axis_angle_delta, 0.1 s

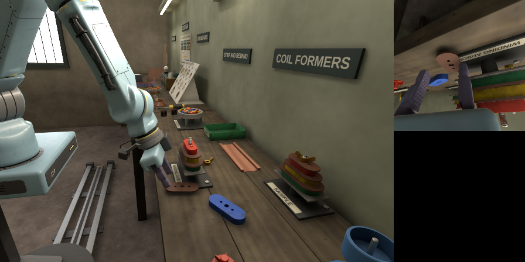R 520 -205 866, 41 -8 -91, 19 98 0, 48. Camera 476 -687 1165, 22 91 -36, 97 -23 3

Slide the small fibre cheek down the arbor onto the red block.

position: 0.5 -0.1 -1.0; rotation: 0.39 0.22 -0.89 0.1
